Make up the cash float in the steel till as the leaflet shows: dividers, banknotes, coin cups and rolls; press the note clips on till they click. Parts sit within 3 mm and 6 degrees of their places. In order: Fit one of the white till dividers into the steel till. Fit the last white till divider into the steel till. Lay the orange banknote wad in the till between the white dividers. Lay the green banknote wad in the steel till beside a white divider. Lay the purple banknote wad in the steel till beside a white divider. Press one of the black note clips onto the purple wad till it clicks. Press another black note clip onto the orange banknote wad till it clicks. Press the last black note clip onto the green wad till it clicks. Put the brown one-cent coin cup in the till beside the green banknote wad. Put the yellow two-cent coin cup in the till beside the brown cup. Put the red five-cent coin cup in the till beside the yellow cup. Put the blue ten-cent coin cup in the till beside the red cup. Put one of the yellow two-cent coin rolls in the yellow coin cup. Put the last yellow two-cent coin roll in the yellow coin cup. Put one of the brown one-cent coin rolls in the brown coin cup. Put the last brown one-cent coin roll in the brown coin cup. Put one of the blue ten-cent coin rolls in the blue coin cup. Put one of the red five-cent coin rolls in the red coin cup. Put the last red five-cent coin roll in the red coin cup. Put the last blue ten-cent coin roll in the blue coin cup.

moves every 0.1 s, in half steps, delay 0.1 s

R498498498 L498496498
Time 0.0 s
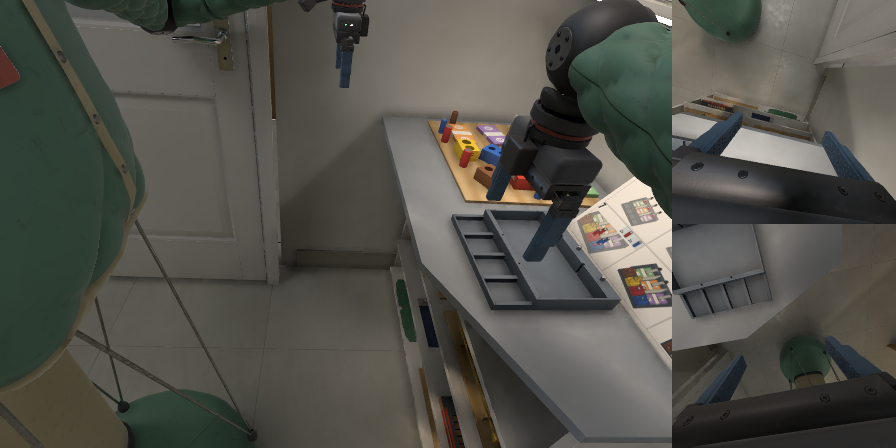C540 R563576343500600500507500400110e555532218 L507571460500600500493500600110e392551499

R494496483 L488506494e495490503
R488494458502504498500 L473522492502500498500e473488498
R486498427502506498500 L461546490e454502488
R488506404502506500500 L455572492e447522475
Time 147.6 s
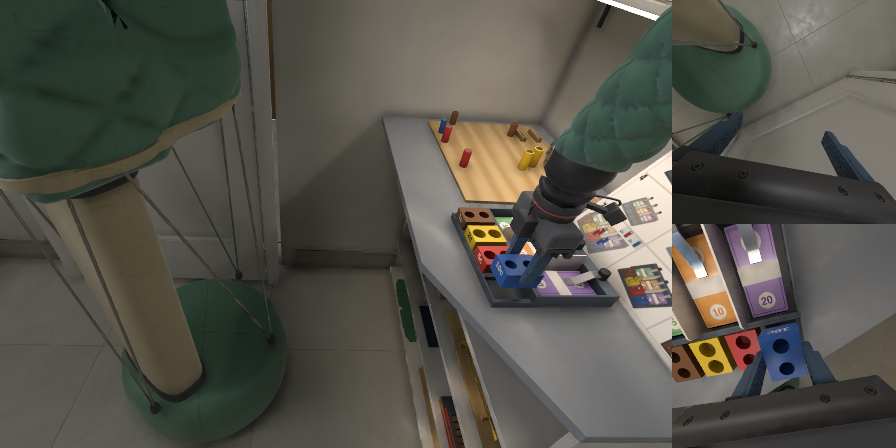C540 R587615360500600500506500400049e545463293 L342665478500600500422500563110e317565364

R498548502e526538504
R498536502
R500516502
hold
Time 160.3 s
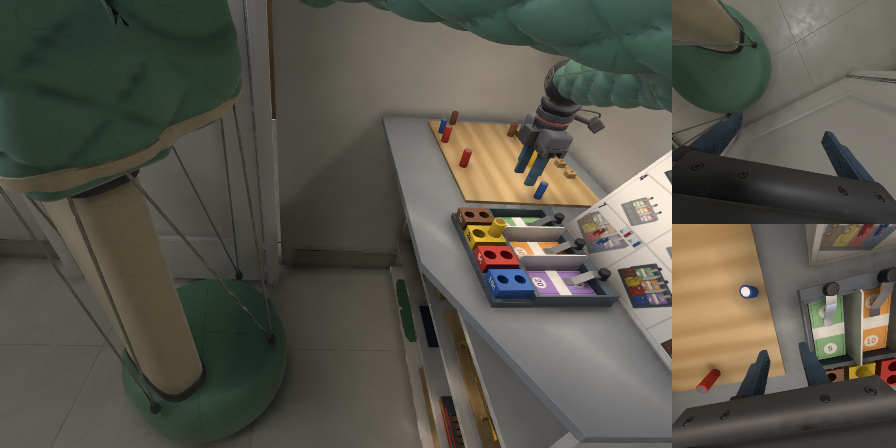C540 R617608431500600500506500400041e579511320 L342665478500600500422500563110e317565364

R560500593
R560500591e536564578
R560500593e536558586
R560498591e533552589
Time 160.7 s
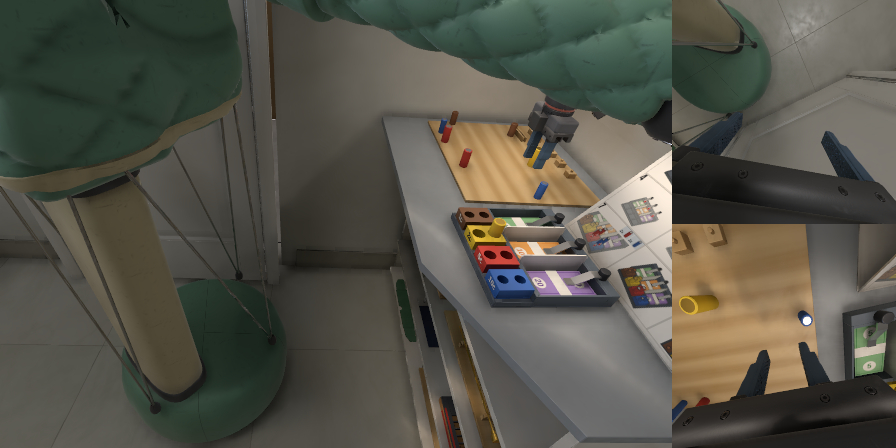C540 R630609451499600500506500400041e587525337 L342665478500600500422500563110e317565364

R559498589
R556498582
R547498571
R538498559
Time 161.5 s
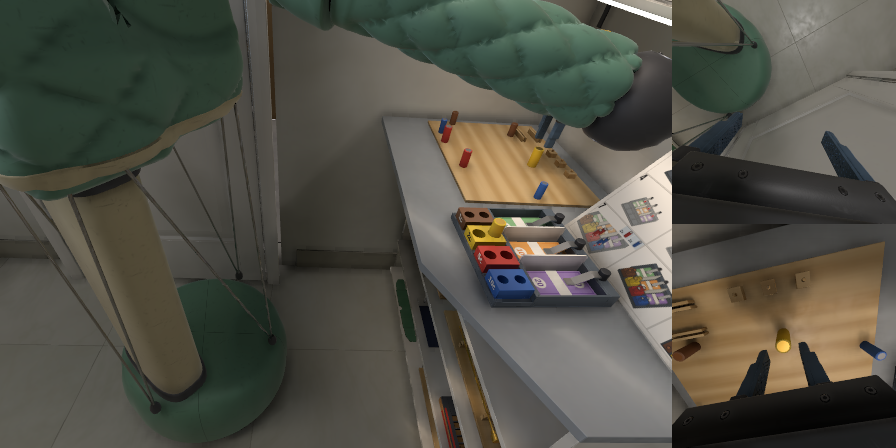C540 R647610476500600500506500400041e594538363 L342665478500600500422500563110e317565364

hold
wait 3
R496496499
hold
hold
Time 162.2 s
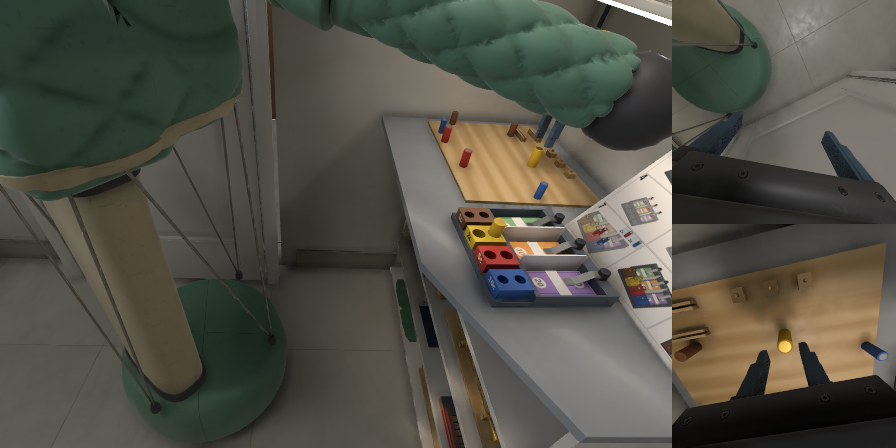C540 R647610476500600500506500400041e594538363 L342665478500600500422500563110e317565364

hold
R498508498
R498524498
R498532498
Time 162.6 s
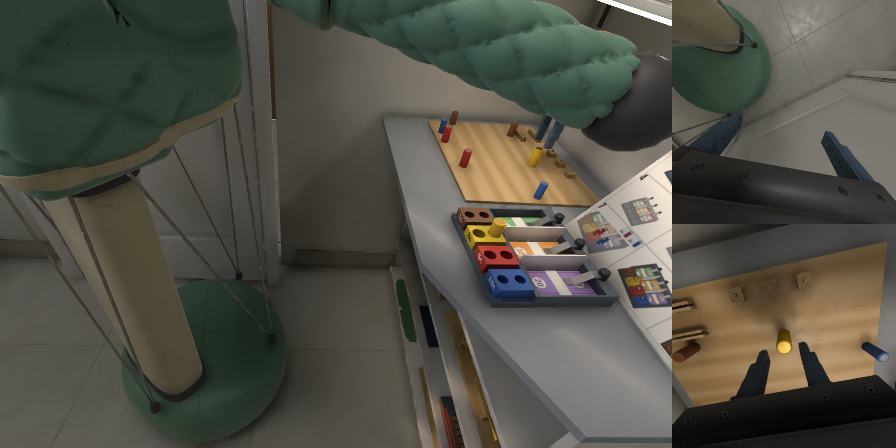C540 R647613475500600500506500400041e593539363 L342665478500600500422500563110e317565364

R498530498500502500500
R498522498e501504506
R498510498500500500500
R498500500
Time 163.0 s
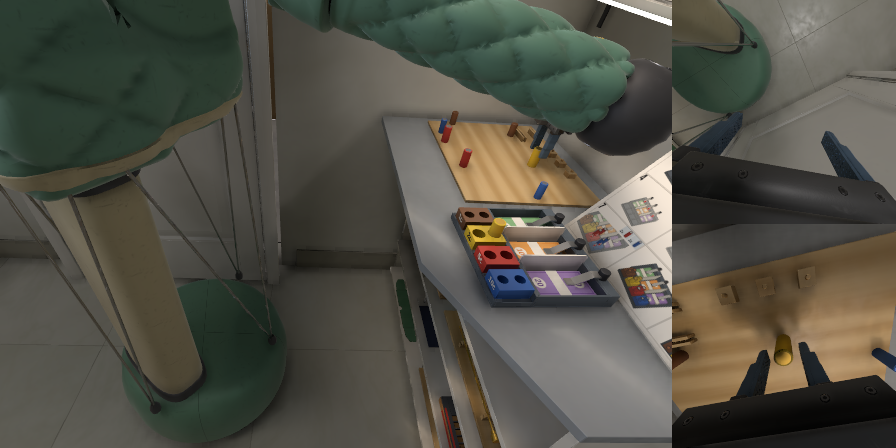C540 R647619475500600500506500400041e593540364 L342665478500600500422500563110e317565364

hold
R496498499500500500460
R498496498
hold
R498496500
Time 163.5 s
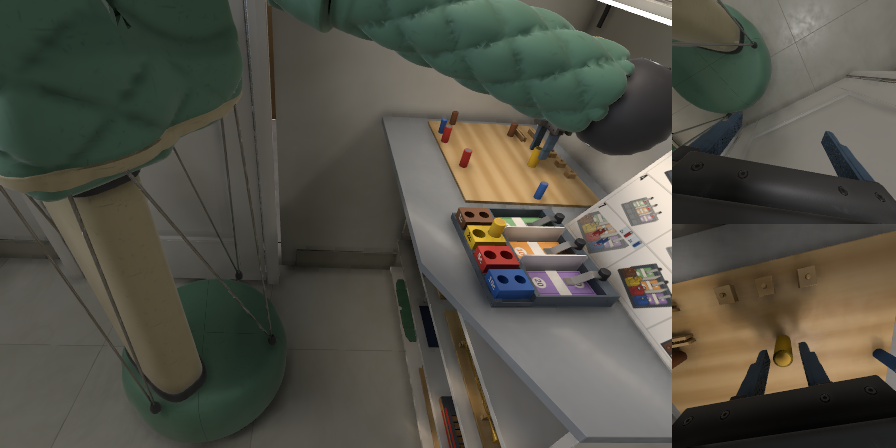C540 R647619475500600500506500400025e593540364 L342665478500600500422500563110e317565364

hold
hold
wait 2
R492476494
R486458485
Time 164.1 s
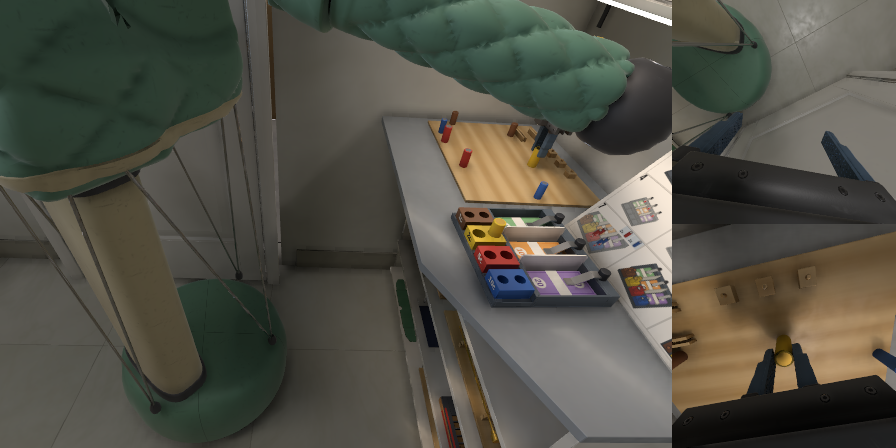C540 R647618475500600500506500400024e593540363 L342665478500600500422500563110e317565364

R471454463
R452464443
R442472427
R437478422
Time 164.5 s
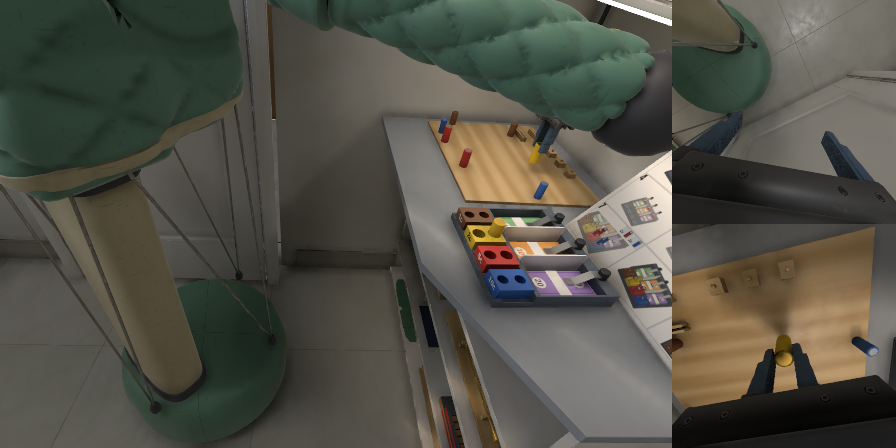C540 R641612468500600500506500400024e592535354 L342665478500600500422500563110e317565364

R434480417
R434480419
R434478419
R434480419
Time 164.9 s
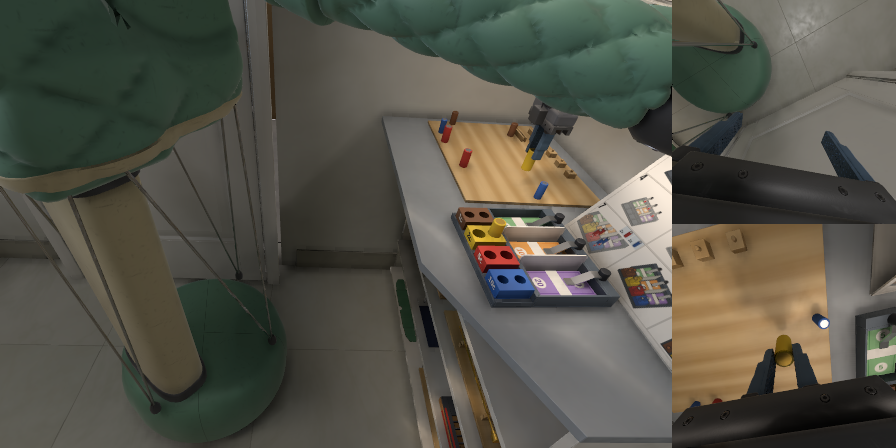C540 R626608449500600500506500400024e585522331 L342665478500600500422500563110e317565364

R434480419
R434478419
R434478417500498500500
R436480418
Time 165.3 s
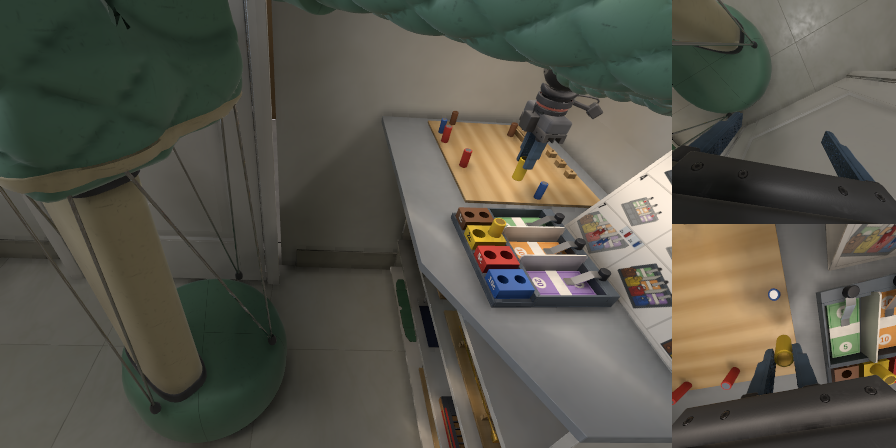C540 R613604431500600500506500400024e576506316 L342665478500600500422500563110e317565364

R434480417
R437480420e448424444
R434478419e442424443
R434480419e439424448
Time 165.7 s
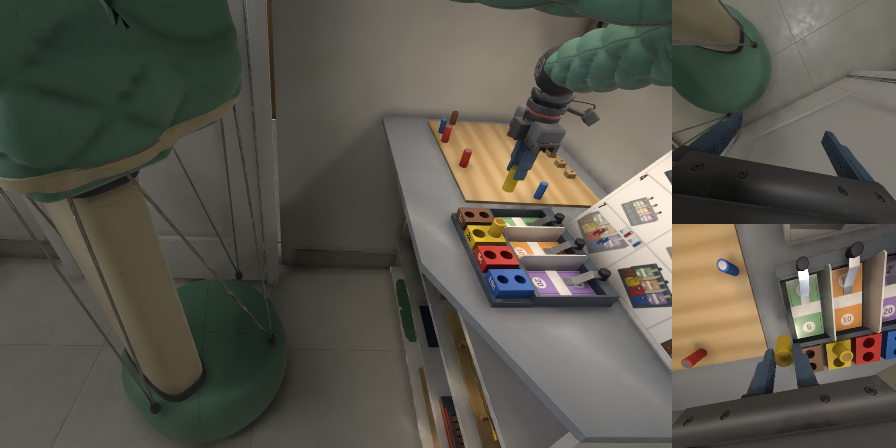C540 R599600413500600500507500400024e565489303 L342664478500600500422500563110e317565364

R437484422
R440486425
R451494439
R463504453
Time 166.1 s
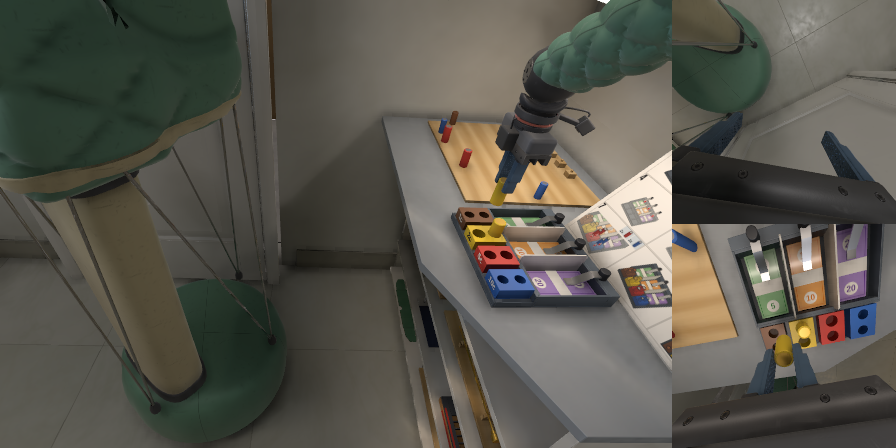C540 R586598397500600501506501400024e553474295 L342665478500600500422500563110e317565364

R474510469
R486512483
R493508495
R498500500
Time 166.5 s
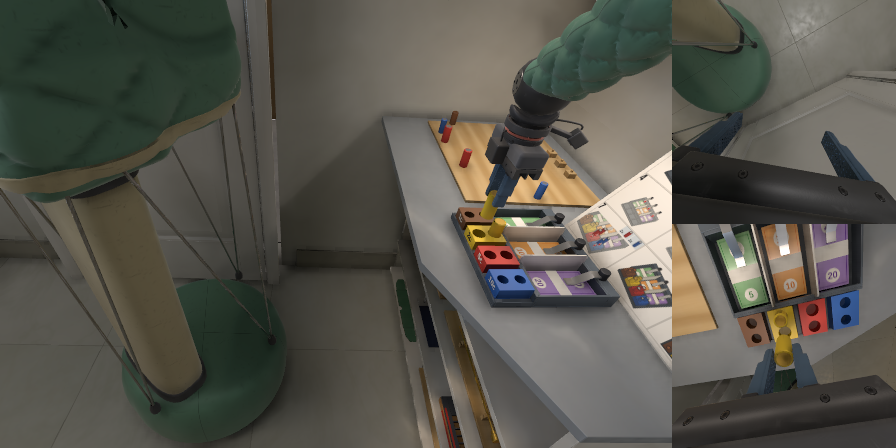C540 R581600390500600501506501400024e550471294 L342665478500600500422500563110e317565364

hold
hold
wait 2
R501498504
R501500506
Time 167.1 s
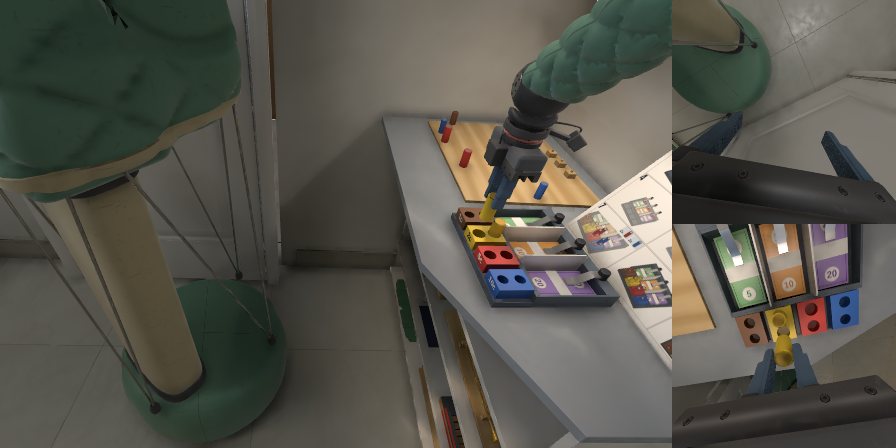C540 R581600390500600500506500400024e550471294 L342665478500600500422500563110e317565364

hold
hold
hold
R500524500
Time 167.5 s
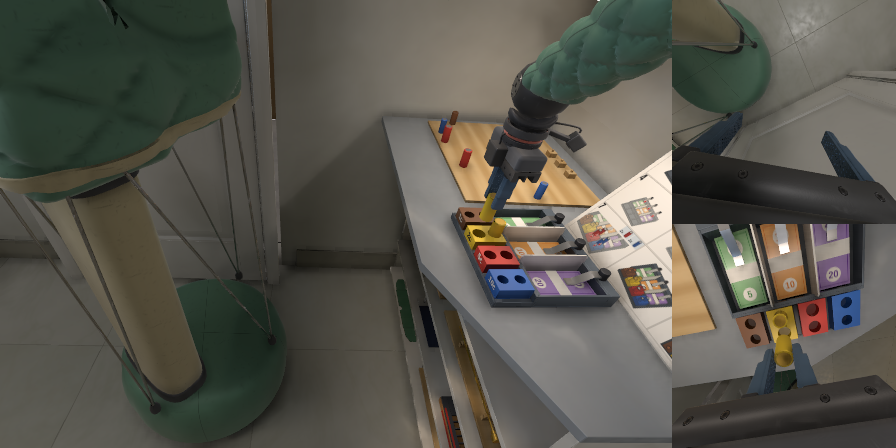C540 R581601391500600500506500400024e551471294 L342665478500600500422500563110e317565364

R500548500
R500544500
R500526502
R497518503e506518501
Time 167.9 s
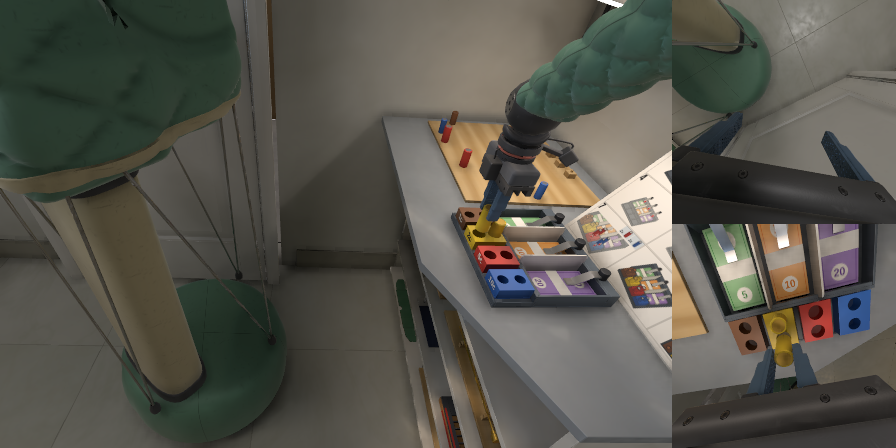C540 R581609390500600500506500400024e555475297 L342664478500600500422500563110e317565364

R498516502
R498518502
R498520500
R500516502
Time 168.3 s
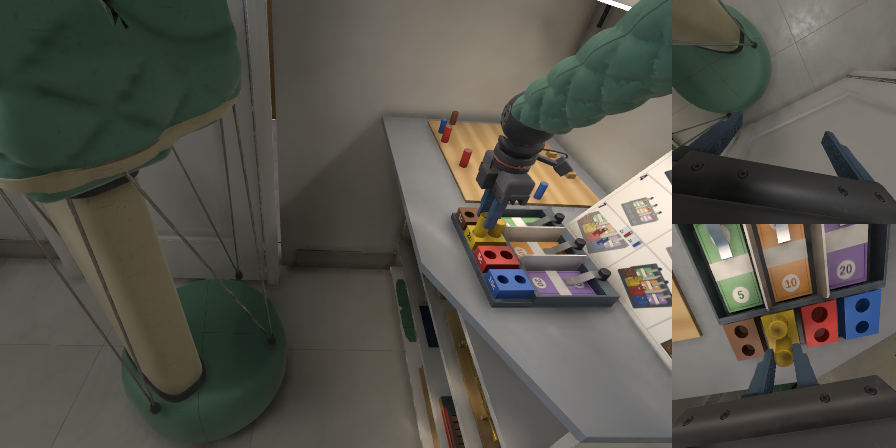C540 R581614390500600501506501400024e557479298 L342665478500600500422500563110e317565364

R500508502
R498502502
hold
hold
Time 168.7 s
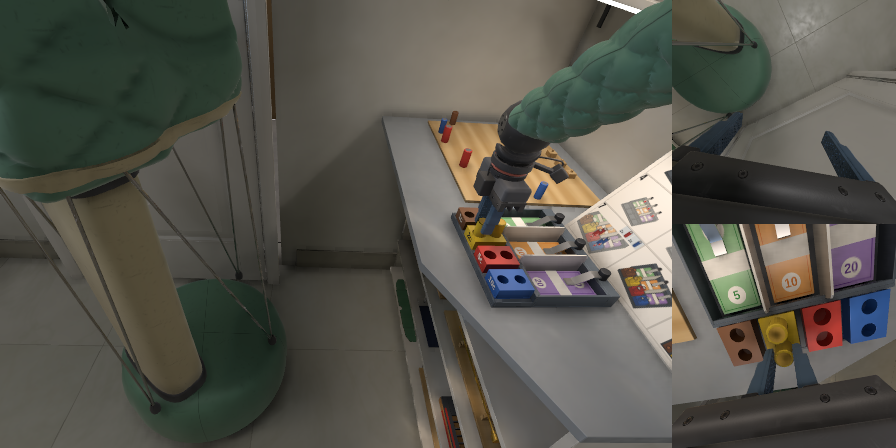C540 R581616390500600500506500400024e558480298 L342665478500600500422500563110e317565364

R498498502500500500510
R498498502500500500506
hold
hold
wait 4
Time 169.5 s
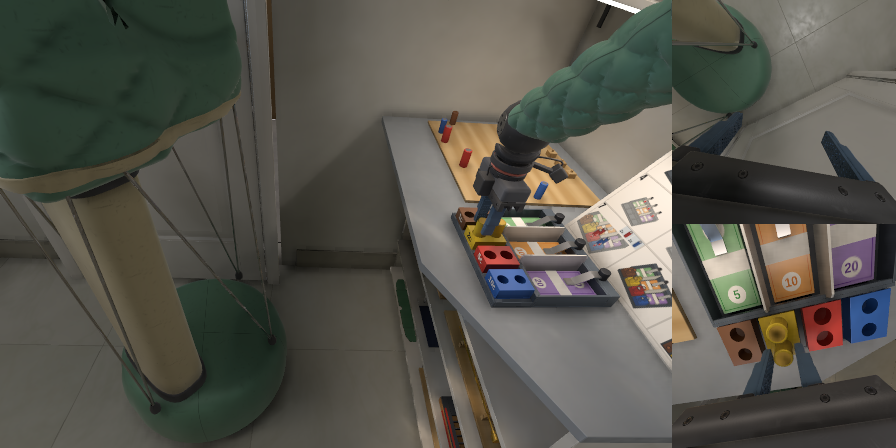C540 R581616390500600500506500400030e558480298 L342665478500600500422500563110e317565364

R500484502
R501458506
R509448521
R520462543
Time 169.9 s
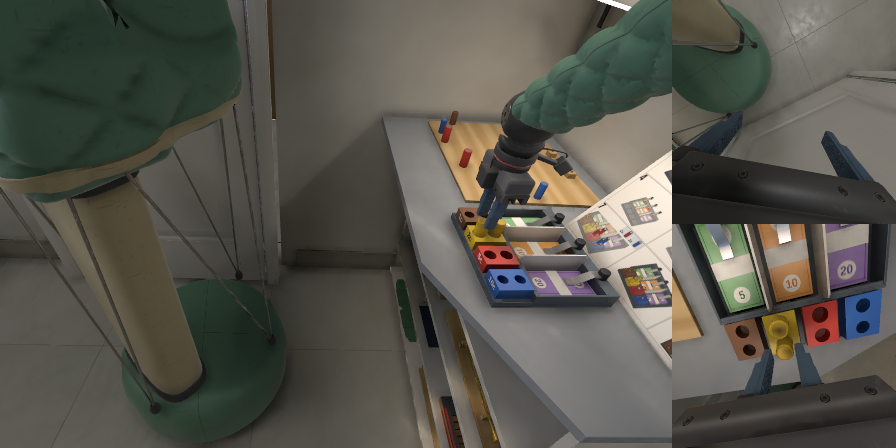C540 R582610392500600501506501400030e556477297 L342665478500600500422500563110e317565364

R534482568500500500506
R544496586
R548502596
R549502600
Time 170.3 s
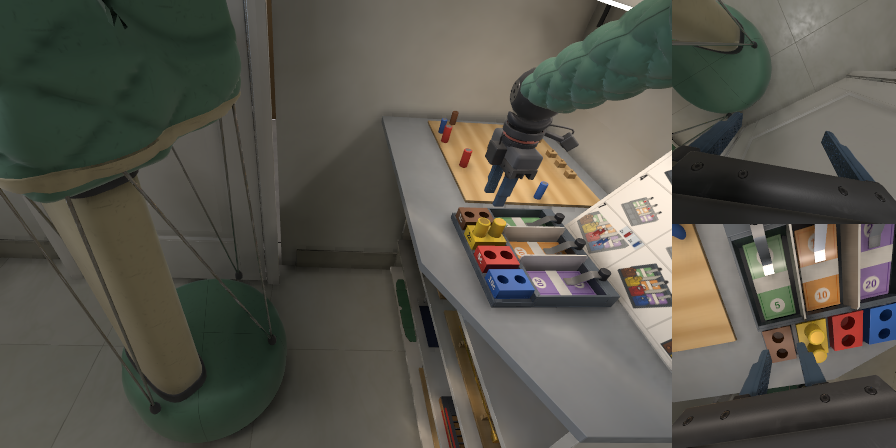C540 R591608409500600501506501400036e565490304 L342665478500600500422500563110e317565364

R547502600
R545502600
R546502596
R549502600
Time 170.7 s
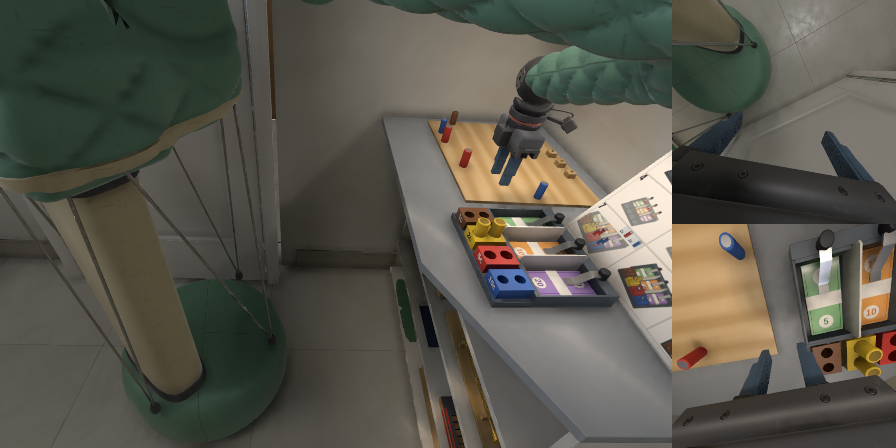C540 R601609430500600500506501400036e577508316 L342665478500600500422500563110e317565364

R546502596
R547502598e540566577
R546502594
R547500598
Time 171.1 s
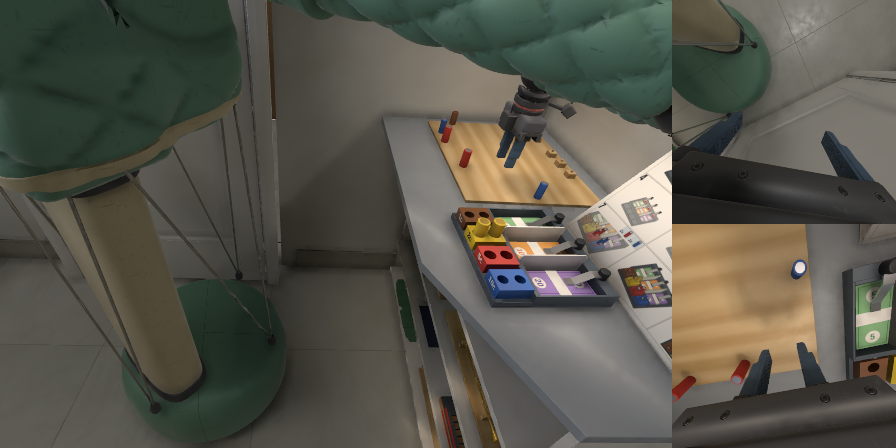C540 R612610451500600500506500400036e585522333 L342664478500600500422500563110e317565364

R547502598
R546500594
R546500594
R548502596e522542598
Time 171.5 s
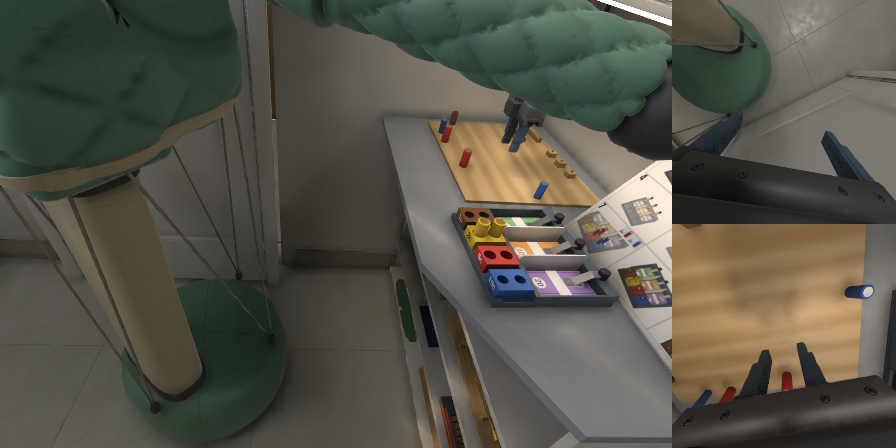C540 R623611472499600500506500400036e591535352 L342665478500600500422500563110e317565364

R546500596e521534600
R546500596e517530603
R546500594
R548500596500500498500
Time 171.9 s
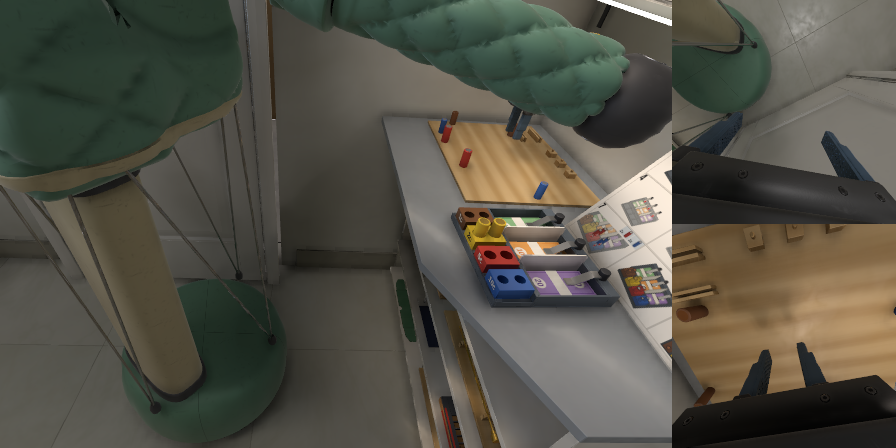C540 R634612493499600500506500400036e595542374 L342664478500600500422500563110e317565364

R546500594
R543500591
R541500583
R534500566e497504585
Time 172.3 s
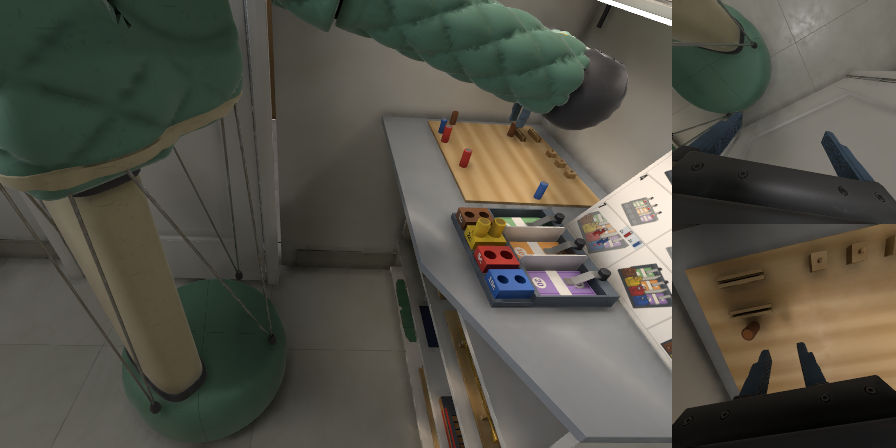C540 R644613513499600500506500400036e595546398 L342665478500600500422500563110e317565364

R526498550e496500564
R518496533e495500542
R508496519
hold
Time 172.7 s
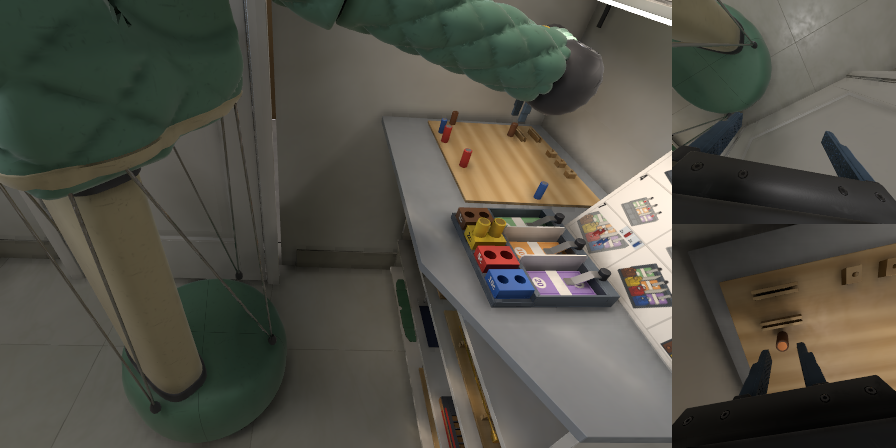C540 R648613521500600500506500400036e595546408 L342665478500600500422500563110e317564364

R498498500
hold
hold
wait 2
R495494497
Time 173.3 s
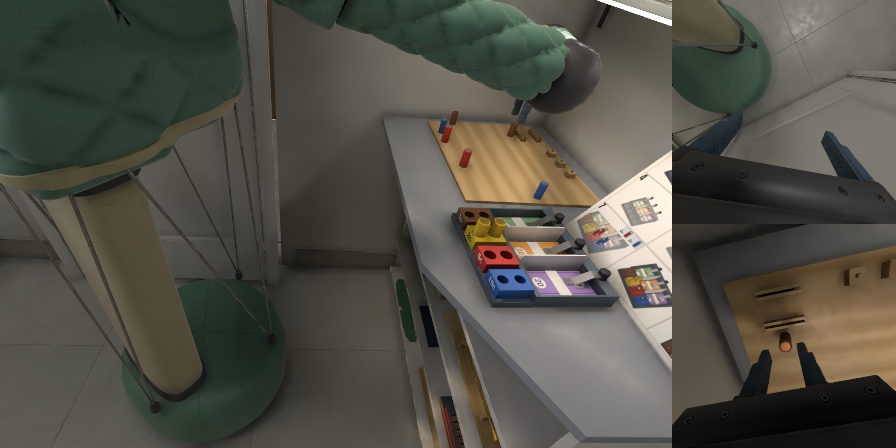C540 R648613521500600500506500400036e595546408 L342665478500600500422500563110e317564364

R495494495
hold
hold
hold
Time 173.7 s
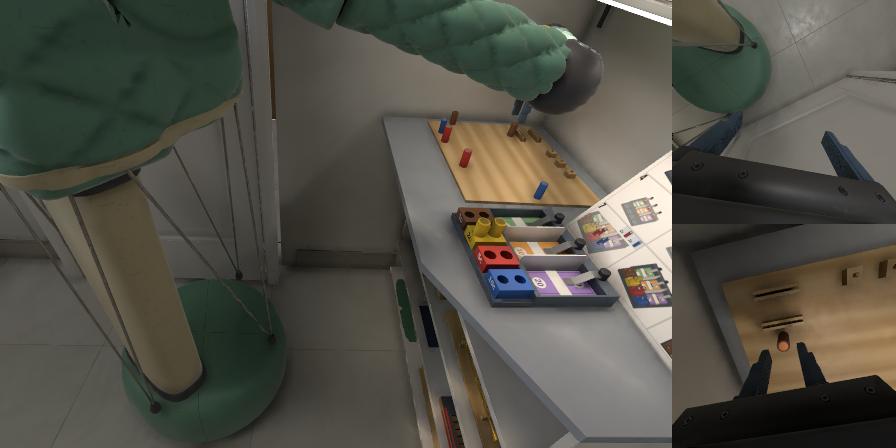C540 R648613521500600500506500400036e595546407 L342665478500600500422500563110e317564364

R498510502
R498522502
R496526501500502500500
R498520498
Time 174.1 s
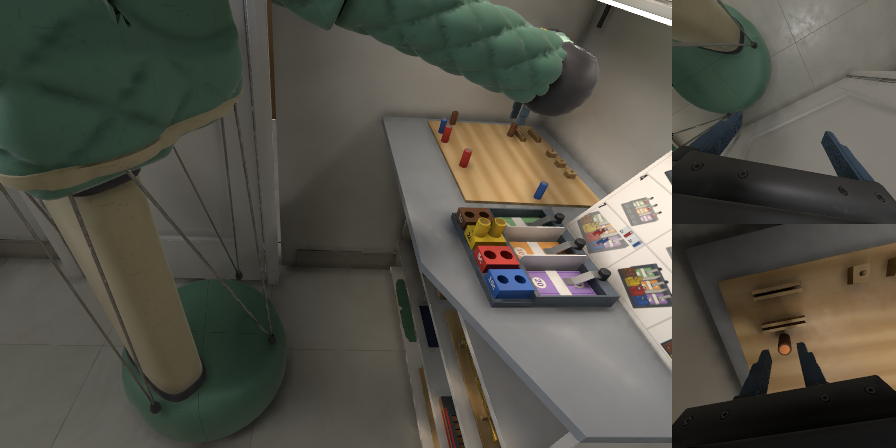C540 R648618521500600500506500400036e594548408 L342665478500600500422500563110e317564364

R498514498
R498508498
R498502500
hold
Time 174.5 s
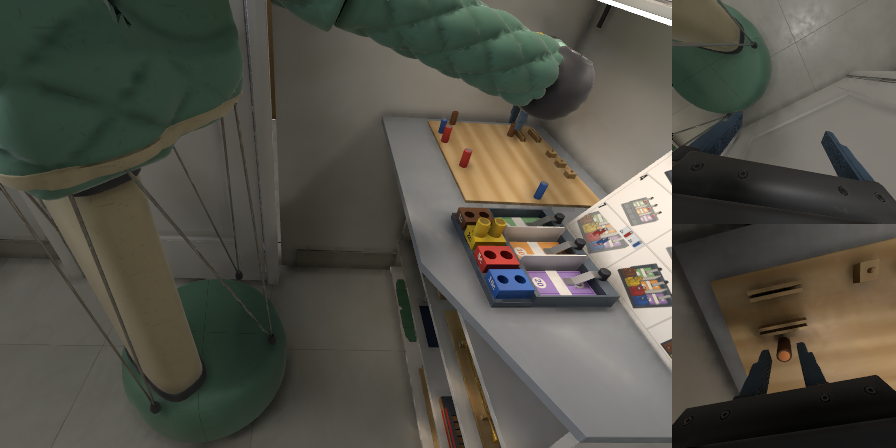C540 R648620521500600500505500400036e594549408 L342665478500600500422500563110e317564364

hold
R498496498500500500464
hold
hold
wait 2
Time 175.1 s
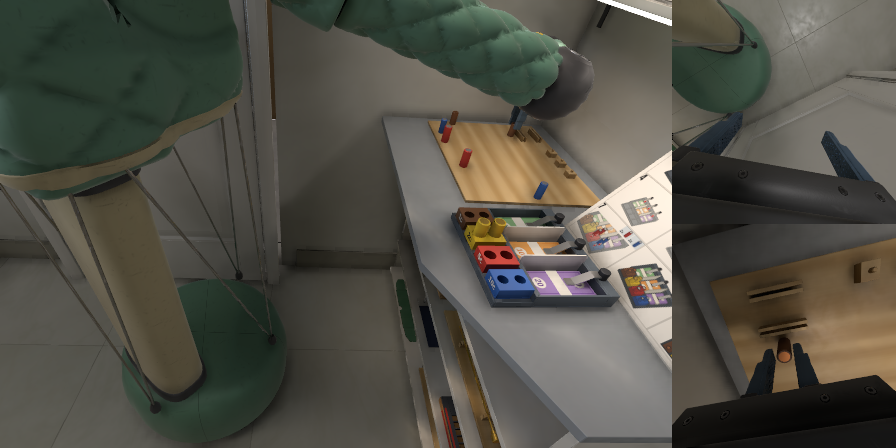C540 R648621521500600500506500400020e594549408 L342665478500600500422500563110e317564364

hold
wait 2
R496472499
R492450494
R486448474
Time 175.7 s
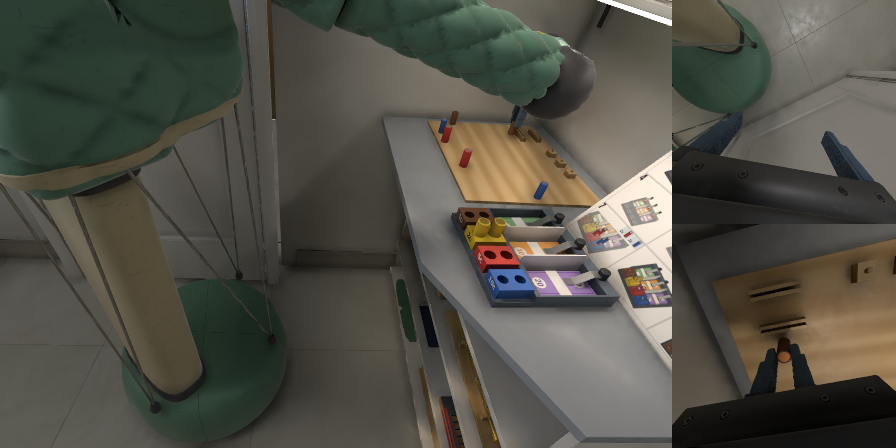C540 R647616520500600500506500400019e594547407 L342665478500600500422500563110e317564364

R475460452e509482442
R462474431e508484418
R454484416e503488403
R450490405e498486394
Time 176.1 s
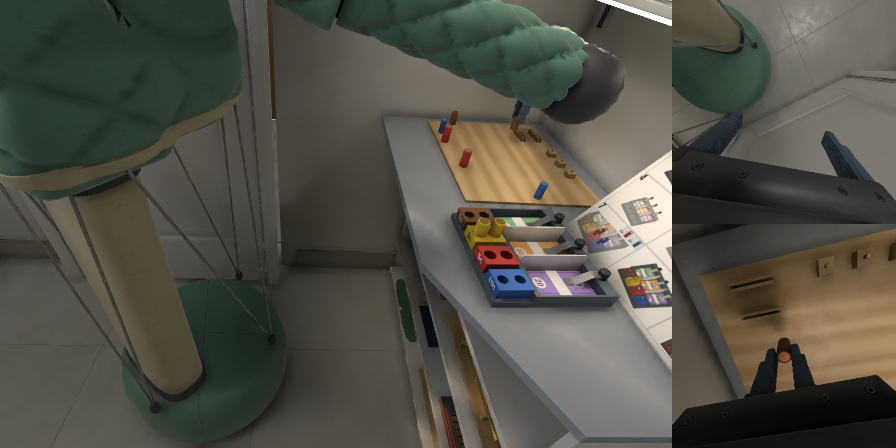C540 R641611507501600500505500400019e596544389 L342665478500600500422500563110e317564364

R450488405
R448490405
R449488409
R450490407
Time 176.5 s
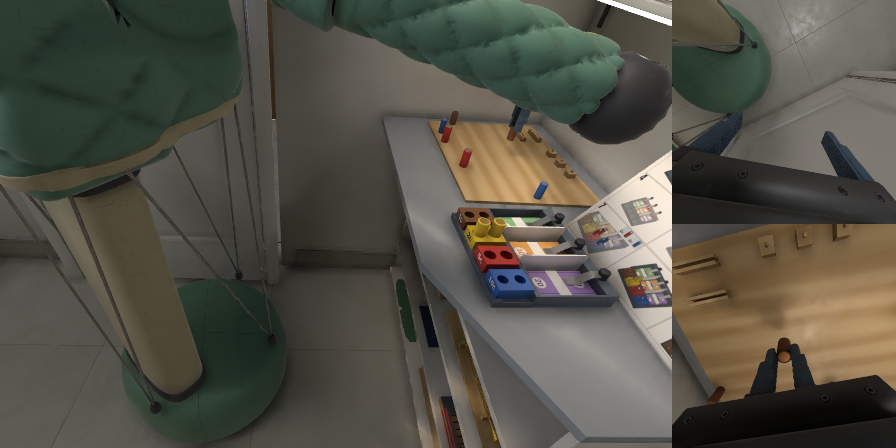C540 R630609486500600500506500400019e594539367 L342665478500600500422500563110e317565364

R450490405
R450488407
R450488407e480448410
R448490407
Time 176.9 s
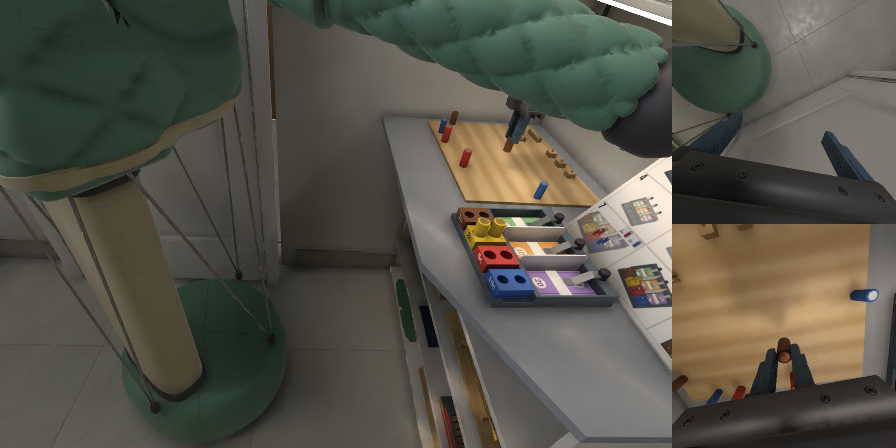C540 R620607466500600500506500400019e590530346 L342665478500600500422500563110e317565364

R448488405
R448490405
R450490405
R450490407
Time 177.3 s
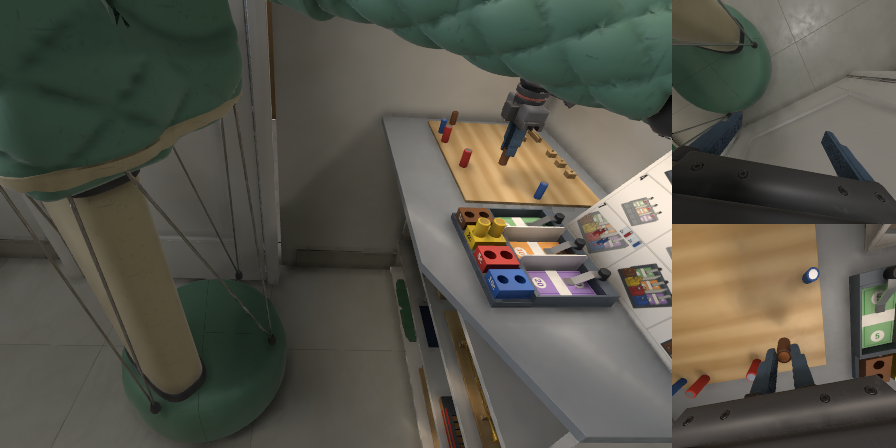C540 R609606446500600500506500400019e583518328 L342665478500600500422500563110e317565364

R448488407500498500500
R448488407
R450488405
R451490409
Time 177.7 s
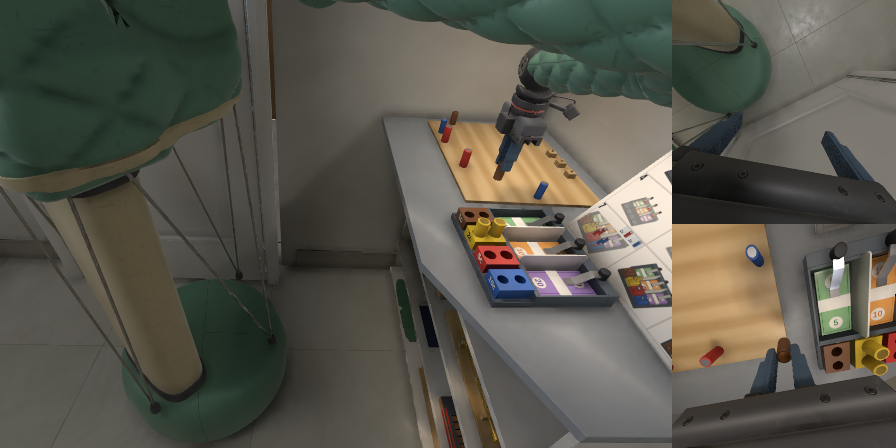C540 R598604426501600500506500400019e574502312 L342665478500600500422500563110e317565364

R454490414
R462490431
R469492444e461456464
R479494460e472468476
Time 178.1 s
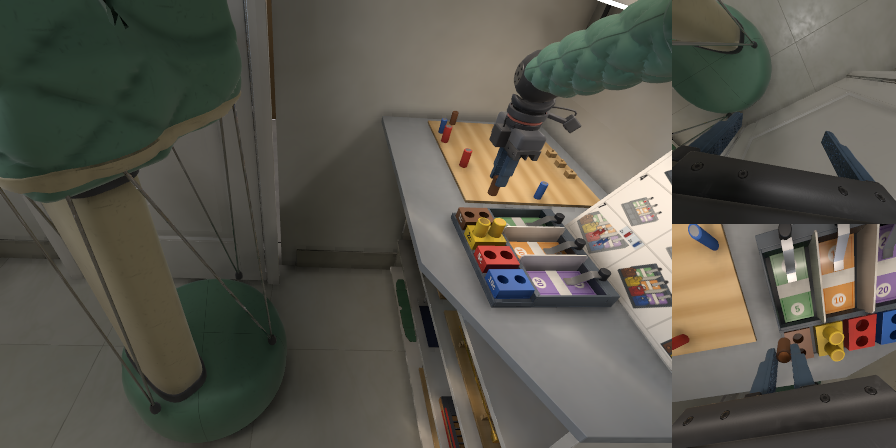C540 R590603409501600500506500400019e564488303 L342665478500600500422500563110e317565364

R486496474e483478488
R491498488e490488492
hold
hold
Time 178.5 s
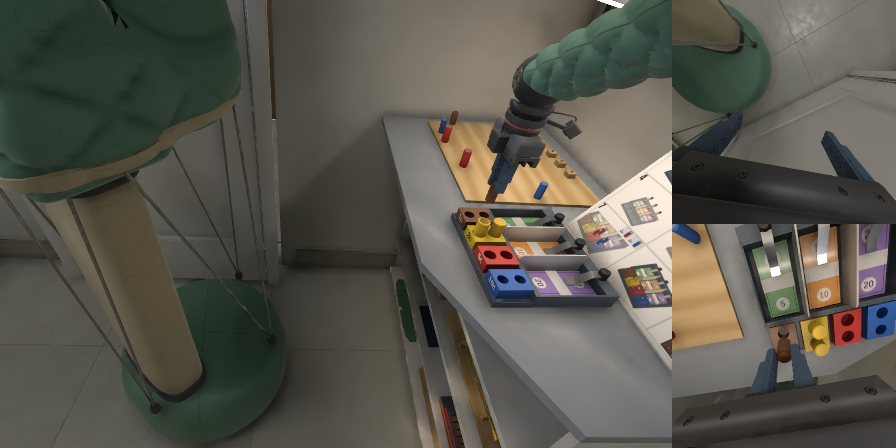C540 R588603406500600500506500400019e561485300 L342665478500600500422500563110e317565364

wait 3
R501498504
hold
R501498504
hold
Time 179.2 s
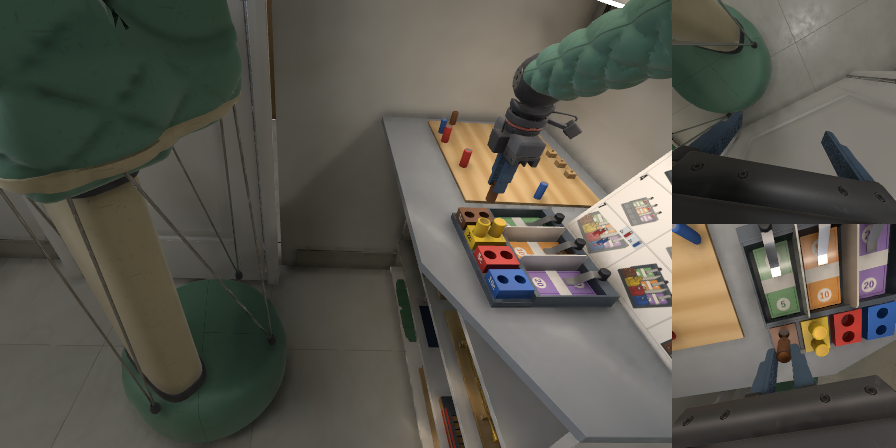C540 R588603406500600500506500400019e562486301 L342665478500600500422500563110e317565364

hold
hold
R498524500
R498550500
R500546502
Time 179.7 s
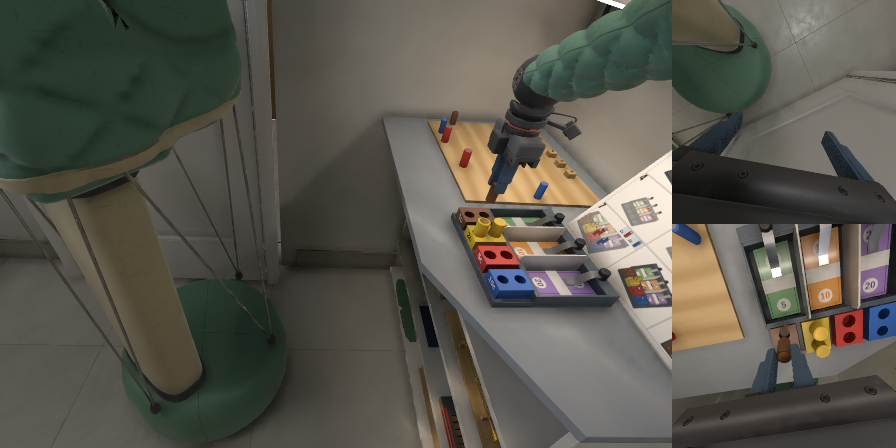C540 R588607406500600500506500400019e564488302 L342665478500600500422500563110e317565364

R498528502
R498516500
R498516500
R498520502
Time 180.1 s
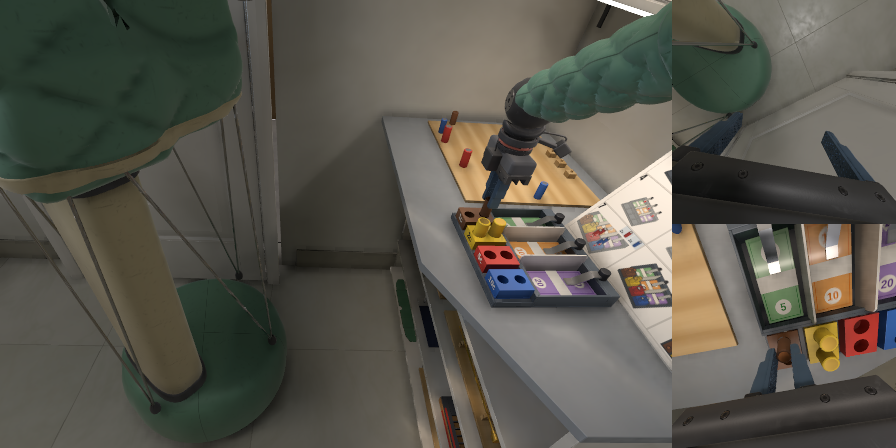C540 R588614406500600500506500400019e565490304 L342665478500600500422500563110e317565364

R498522502
R498516500
R498508500
R498502502
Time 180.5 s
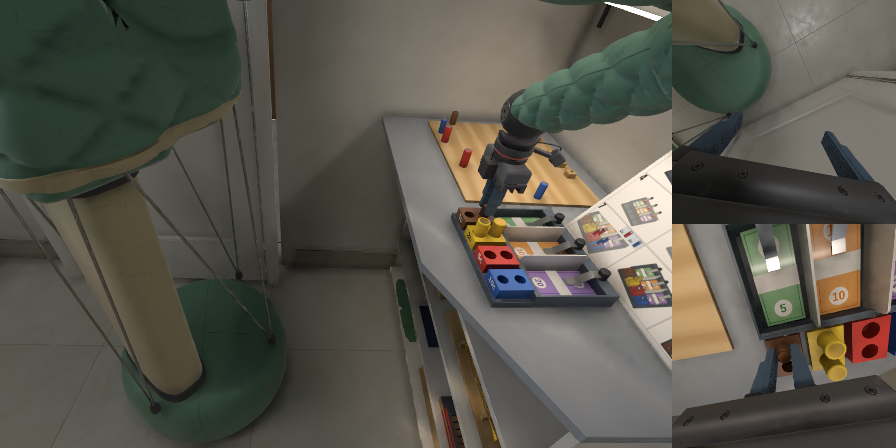C540 R588618406500600500506500400019e567492305 L342665478500600500422500563110e317565364

hold
hold
R500498500500500500510
R500498500500500500506
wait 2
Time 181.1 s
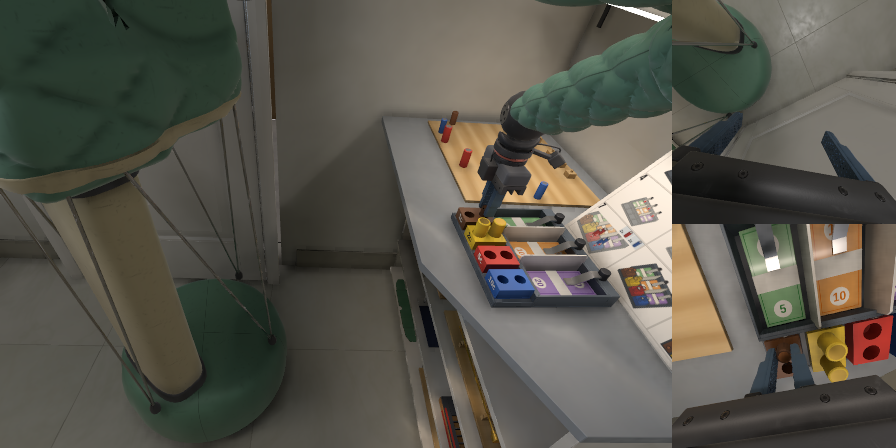C540 R589618406500600500506500400019e567492305 L342665478500600500422500563110e317565364

hold
R498498502
R498494502
R499472506
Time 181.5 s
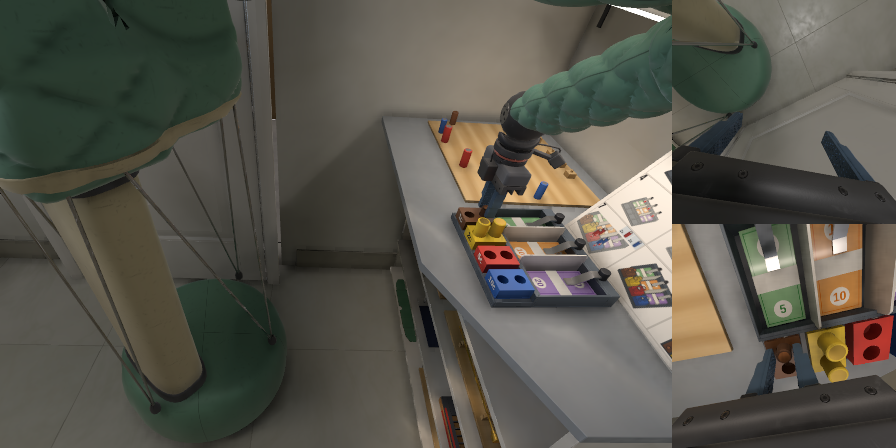C540 R589618406500600500506500400025e567492305 L342665478500600500422500563110e317565364

R500452516500498500500
R504458544501490496500
R508478572501482494511
R512492596501478494500
